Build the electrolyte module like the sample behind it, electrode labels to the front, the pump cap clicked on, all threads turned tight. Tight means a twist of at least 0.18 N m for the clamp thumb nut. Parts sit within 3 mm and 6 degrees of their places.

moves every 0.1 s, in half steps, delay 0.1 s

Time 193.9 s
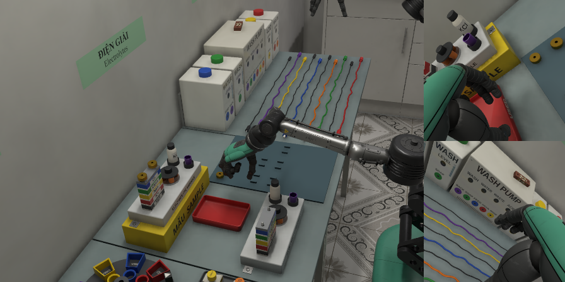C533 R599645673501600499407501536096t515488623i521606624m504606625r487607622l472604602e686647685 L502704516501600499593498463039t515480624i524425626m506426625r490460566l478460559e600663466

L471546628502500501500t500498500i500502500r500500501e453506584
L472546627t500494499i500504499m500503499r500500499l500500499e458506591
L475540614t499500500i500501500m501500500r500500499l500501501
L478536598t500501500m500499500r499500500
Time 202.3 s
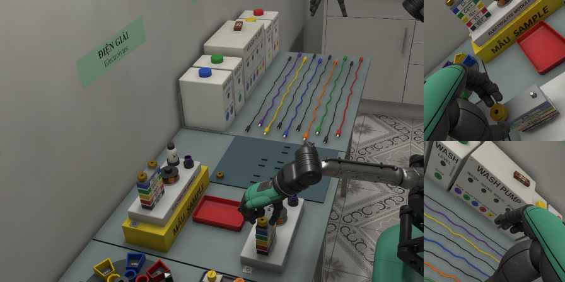C533 R599645673501600499407501536096t515488623i521606624m504606625r487607622l472604602e686647685 L514692454499600500593501463029t517476624i524431625m506432625r490458557l478458551e616663451

L506502529498500499500r500501506l500501503
L489500531l501502505
L472500520t499500500r500500504
L474500496r500500502
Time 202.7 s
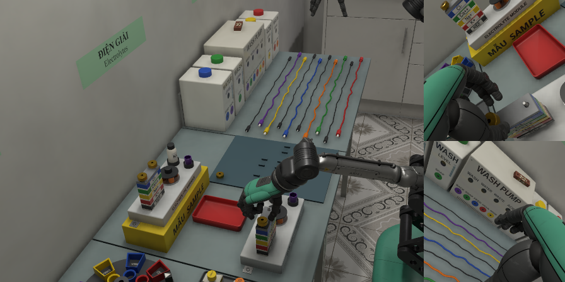C533 R599645673501600499407501536096t515488623i521606624m504606625r487607622l472604602e686647685 L513692459500600499593500463031t516476624i524430625m506430625r490459563l478461557e616663451

L488500471r500500502l500500502
L486500458500500500500
L481500455t492497500m500500501
L511502451t490492499
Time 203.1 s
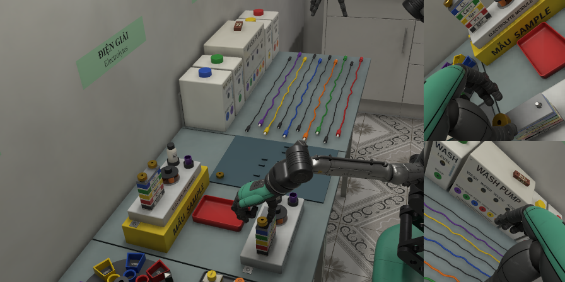C533 R600645673500600499407501536096t515488623i521606624m504606625r487607622l472604602e686647685 L510692455501600500593499463040t524485625i524430625m506430625r490459566l478461559e612662455

L547502456t490487498
L552500489t497495499
L532496530t501500500
L526498555
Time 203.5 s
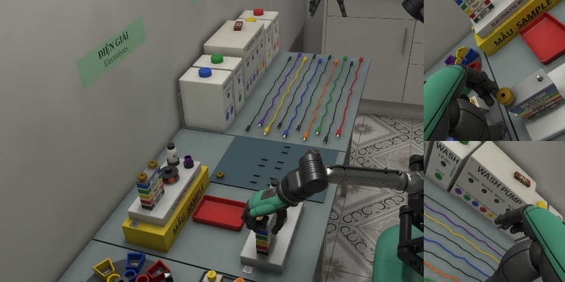C533 R599645672501600499407501536096t515488623i521606624m504606625r487607622l472604602e686647684 L516693449500600499593500464032t512474624i523423626m506430626r490459566l478461559e617664450

L526498555i501510499
L489498543i500509499m501506498
L445498526i500502500m501509497
L445500500i500499500
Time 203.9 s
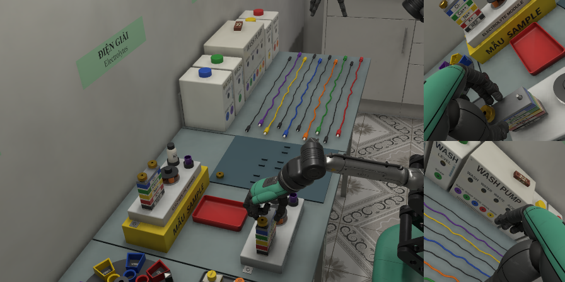C533 R599645673501600499407501536096t515488623i521606624m504606625r487607622l472604602e686647685 L516692459500600499593500463029t515476624i524432625m506429625r490459566l478461559e620664449

L471502472m500501500
L482500460t498499500m500499501
L483502456t491497500
L511502451t490493499
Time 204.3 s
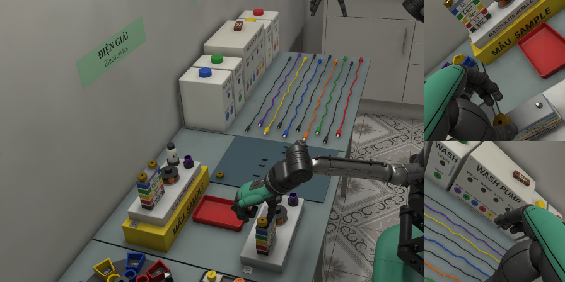C533 R600645673500600499407501536096t515488623i521606624m504606625r487607622l472604602e686647685 L510692455501600500593499463039t524485625i524431625m506431625r490459566l478461559e611663455

L545504454t489487498
L549502490t497495499
L533496532t500499500
L526496555t503502501
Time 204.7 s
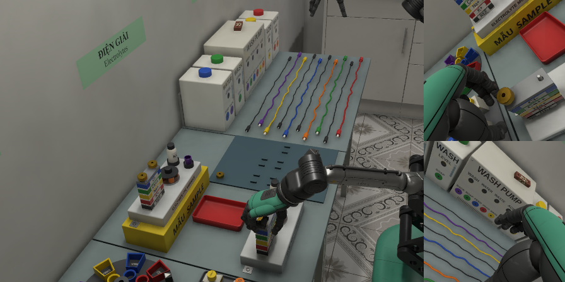C533 R599645672501600499407501536096t515488623i521606624m504606625r487607622l472604602e686647684 L516693449500600499593500464032t512474624i523424626m506430625r490459566l478461559e617664450

L526496555i501510499
L489498543i500508499
L445498526i500502500m500509498e442484537
L445500500i500499500
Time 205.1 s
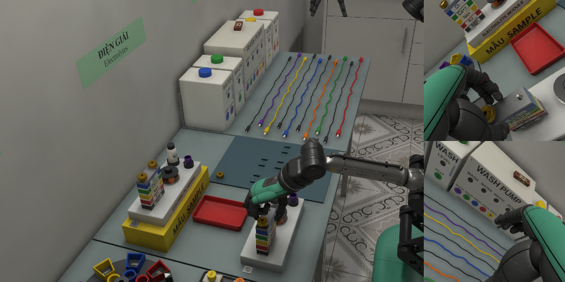C533 R599645673500600499407501536096t515488623i521606624m504606625r487607622l472604602e686647685 L516692459500600499593500463031t515477625i524432625m506429626r490459566l478461559e620665449

L471498472m500501500
L482502460m500499500
L481502457t491496499
L512502452t490491499
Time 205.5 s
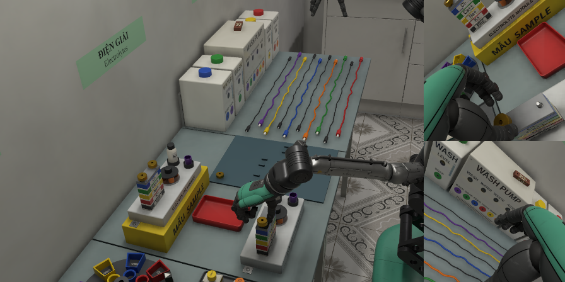C533 R600645673500600499407501536096t515488623i521606624m504606625r487607622l472604602e686647685 L510692455501600500593499463040t524486626i524430625m506431625r490459566l478461559e611662455

L547504456t490486498
L552502489t497495499
L532496530t501500500
L526496555
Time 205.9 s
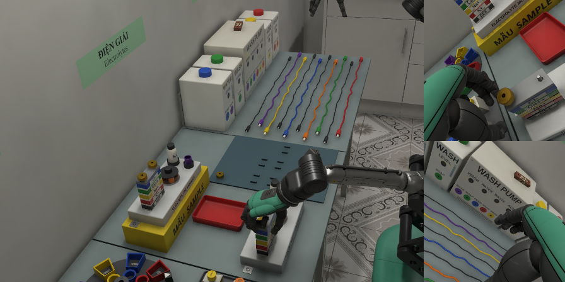C533 R599645672501600499407501536096t515488623i521606624m504606625r487607622l472604602e686647684 L516693449500600499593500463032t512474624i523423626m506430625r490459566l478461559e617663450

L526496555t502502500i500510499
L489498543i499508499m501506499
L445498526i500502500m501509498
L445500500i500499500m500504499
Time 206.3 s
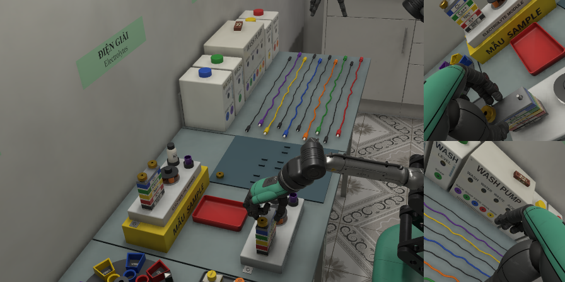C533 R599645673500600499407501536096t515488623i521606624m504606625r487607622l472604602e686647685 L516692459500600499593500463030t515476624i523432625m506429626r490459566l478461559e620664449

L471504475m500501500
L482500460t498498500m500499500
L481502455t492496500
L512504450t490492499
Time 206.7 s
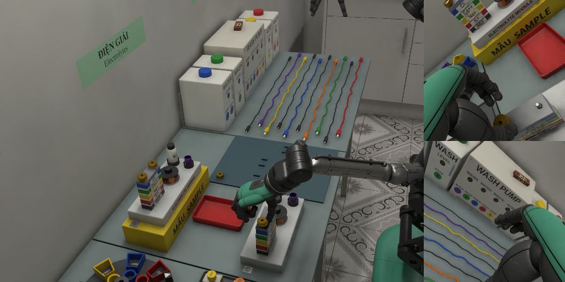C533 R600645674500600499407501536096t515488623i521606624m504606625r487607622l472604602e686647685 L510692455501600500593499463040t524485625i523430625m507431625r490459566l478461559e611663455

L547504456t489487498
L550500491t497495499
L531494532t501500500
L526496555
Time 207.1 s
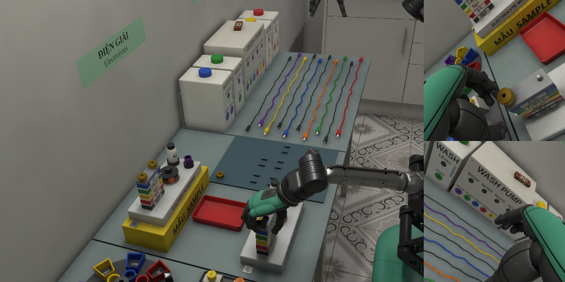C533 R599645672501600499407501536096t515488623i521606624m504606625r487607622l472604602e686647684 L516693449500600499593500464032t512474624i523423626m507430625r490459566l478461559e617664450

L526498555i501510499
L489498543i500508499
L444498525t500501500i500502500m500509498e440488538
L445500500i500499500e445486539
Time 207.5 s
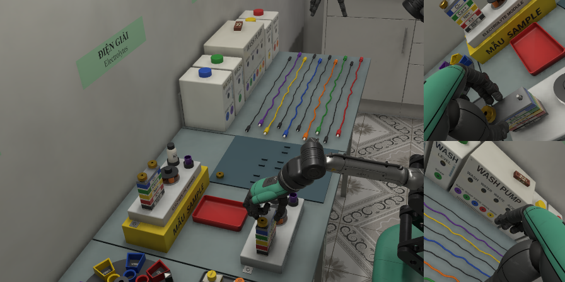C533 R600645673500600499407501536096t515488623i521606624m504606625r487607622l472604602e686647685 L514692459500600500593500463029t515476624i524432625m507430625r490459566l478461559e616664451

L471500472m500501500
L482500460m500499501
L483502456t491496500
L512502452t490491499m500499500
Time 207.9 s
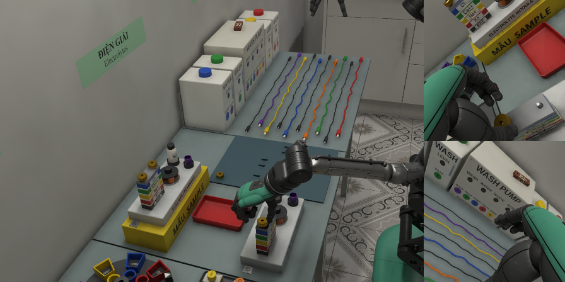C533 R600645673500600499407501536096t515488623i521606624m504606625r487607622l472604602e686647685 L510692455501600500593499463040t524486625i524431625m506431625r490459566l478461559e611662455

L547504456t490486498
L550500491t498495499
L532496530t501500500
L526496555
